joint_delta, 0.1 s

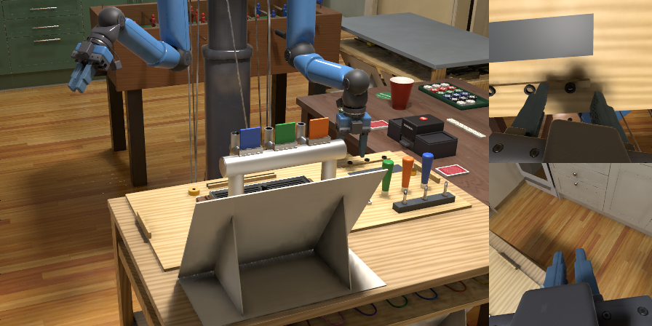R joints 44 -12 139 6 -78 -7, 392 -478 302, 63 -44 -64, -58 -81 0, 16. L joints 17 -7 103 0 -96 -19, 378 305 52, 0 0 -100, -4 -100 0, 58. Torso joints 800. Base. Camera 2126 -322 838, -90 15 -41, 17 99 1

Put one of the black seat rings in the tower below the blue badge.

L500500497500503500500 B500500500
